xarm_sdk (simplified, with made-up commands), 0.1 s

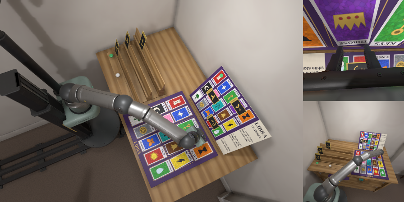R 661 -518 833, 64 8 -77, -13 99 0, 42. Camera 301 -595 1860, 16 35 -92, 91 -41 0
arm.set_servo_cartesian([661.0, -518.2, 832.8, -179.9, 40.0, -172.4])
arm.set_gripper_position(322)

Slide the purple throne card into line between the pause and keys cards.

arm.set_servo_cartesian([660.7, -518.4, 827.7, -179.9, 40.0, -172.5])
